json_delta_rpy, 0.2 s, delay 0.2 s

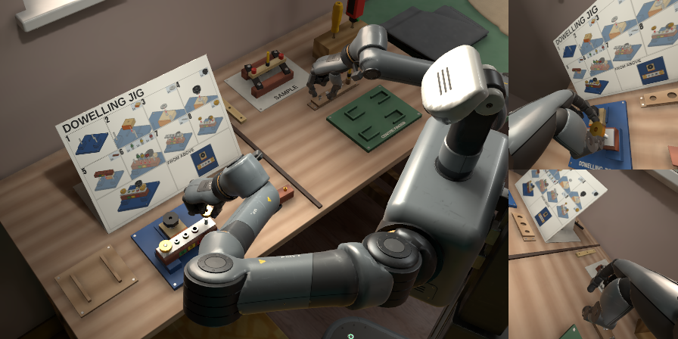R 442 -399 125, 0 0 -100, 100 5 0, 14, tips 17 25 123, 25 67 125, 6 44 75, -13 40 67. L 527 94 116, 1 -1 -100, -99 -16 -1, 12, tips 17 -26 123, 25 -64 125, 6 -45 64, -13 -42 56. Base. Camera 56 770 1226, 29 -58 -76, -89 -46 1

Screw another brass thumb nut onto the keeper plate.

{"left": {"position": {"x": 0.4, "y": 0.5, "z": -0.2}, "grip": 0.00}}
